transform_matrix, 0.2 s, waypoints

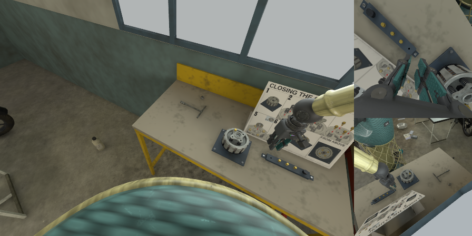R 544 -383 109, 0 1 -100, -9 100 1, 20. Base. Camera 126 10 728, 63 10 -77, 15 -99 0
matrix: -0.996 -0.092 0.003 0.544 -0.092 0.996 0.005 -0.383 -0.004 0.005 -1.000 0.109; gripper: 0.020
base: 0.000 0.000 0.000

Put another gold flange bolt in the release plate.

matrix: -0.991 -0.136 -0.004 0.529 -0.135 0.991 -0.004 -0.425 0.005 -0.003 -1.000 0.090
